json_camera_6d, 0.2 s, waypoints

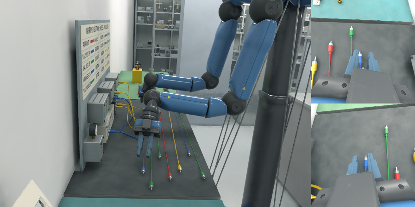R -66 -21 1639, -18 47 87, 98 -1 21, 23. L -43 178 988, -14 88 -46, -99 -9 13, 23. Base. Camera 529, 5 -96 -29
{"right": {"position": [-0.066, -0.021, 1.639], "rotation": [-0.109, -0.885, 0.453, 0.977, -0.011, 0.214], "gripper": 0.023}, "left": {"position": [-0.043, 0.178, 0.988], "rotation": [-0.077, -0.471, -0.879, -0.987, -0.087, 0.134], "gripper": 0.023}, "base": [0.000, 0.000, 0.000]}

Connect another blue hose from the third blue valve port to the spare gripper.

{"right": {"position": [-0.066, -0.002, 1.644], "rotation": [-0.115, -0.882, 0.456, 0.977, -0.018, 0.212], "gripper": 0.023}, "left": {"position": [-0.043, 0.196, 0.994], "rotation": [-0.066, -0.478, -0.876, -0.989, -0.085, 0.121], "gripper": 0.023}, "base": [0.000, 0.000, 0.000]}
